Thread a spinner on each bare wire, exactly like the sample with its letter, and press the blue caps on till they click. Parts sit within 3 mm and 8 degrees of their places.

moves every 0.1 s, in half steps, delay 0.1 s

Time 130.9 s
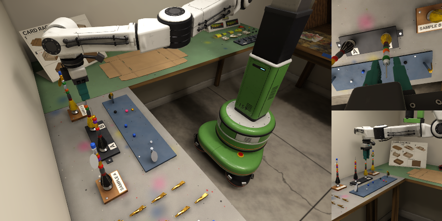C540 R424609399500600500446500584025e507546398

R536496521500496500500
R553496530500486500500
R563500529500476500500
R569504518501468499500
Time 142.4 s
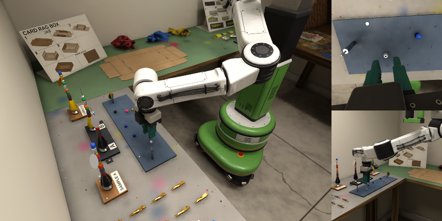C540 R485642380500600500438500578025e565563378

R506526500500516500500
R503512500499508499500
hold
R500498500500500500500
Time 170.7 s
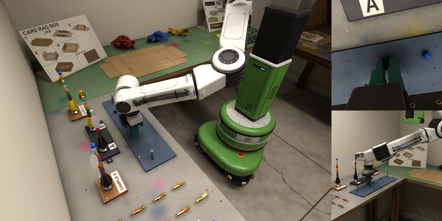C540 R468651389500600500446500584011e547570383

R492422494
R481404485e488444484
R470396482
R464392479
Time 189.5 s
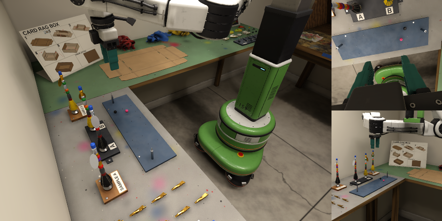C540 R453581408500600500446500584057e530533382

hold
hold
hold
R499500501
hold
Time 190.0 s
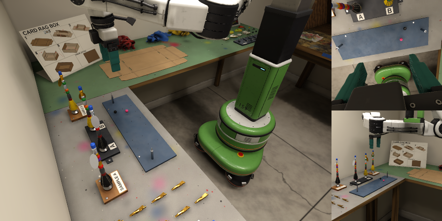C540 R452581408500600500446500584080e530533382

hold
hold
hold
hold
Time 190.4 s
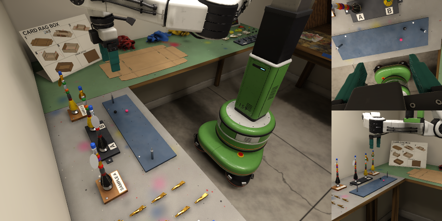C540 R452581408500600500446500584080e530533382

hold
hold
hold
hold
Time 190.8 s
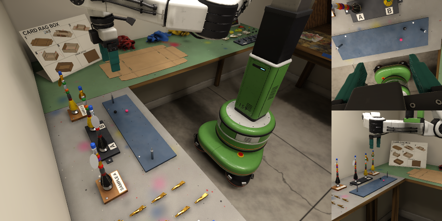C540 R452581408500600500446500584080e530533382

done
